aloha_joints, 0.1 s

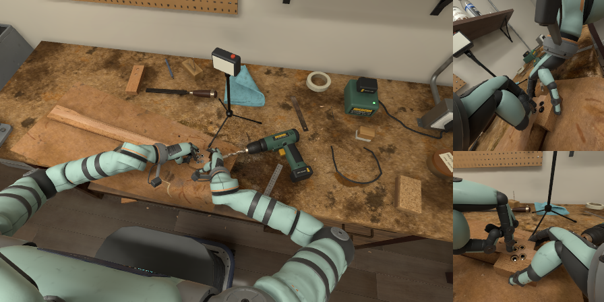R joints 36 45 -67 118 16 -61 139, 423 -39 24, 17 69 -71, 97 -22 1, 67, tips 12 -1 104, 17 78 106, 3 78 106. L joints 35 34 -52 117 43 -59 47, 411 -15 59, 15 -30 -94, -67 67 -32, 0, tips 18 -37 67, 15 -40 104, 5 -37 63. Torso joints 334. Base. Camera 119 -211 750, 44 12 -89, 20 -98 -4
[0.610, 0.595, -0.904, 2.037, 0.749, -1.024, 0.817, 0.00, 0.018, -0.037, 0.067, 0.015, -0.040, 0.104, 0.005, -0.037, 0.063, 0.635, 0.788, -1.161, 2.065, 0.276, -1.064, 2.423, 0.83, 0.012, -0.001, 0.104, 0.017, 0.078, 0.106, 0.003, 0.078, 0.106, 0.334, 0.000, 0.000, 0.000]

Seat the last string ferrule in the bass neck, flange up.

[0.594, 0.568, -0.918, 1.998, 0.709, -0.991, 0.798, 0.00, 0.018, -0.037, 0.067, 0.015, -0.038, 0.104, 0.005, -0.037, 0.063, 0.634, 0.788, -1.159, 2.068, 0.279, -1.067, 2.425, 0.64, 0.016, 0.027, 0.103, 0.018, 0.059, 0.106, 0.003, 0.069, 0.105, 0.334, 0.000, 0.000, 0.000]
